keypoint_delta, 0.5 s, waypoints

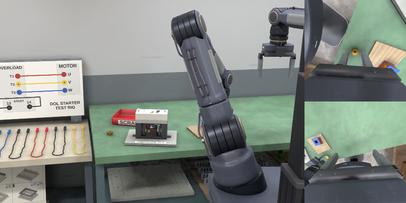R 488 339 1524, 0 100 0, 100 0 3, 110. L 249 550 1396, 0 100 0, -52 0 85, 39. Base. Camera 577, 0 29 96, 100 0 0

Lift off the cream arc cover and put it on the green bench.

R500500500500500499500500499 L444412506500500534503501467
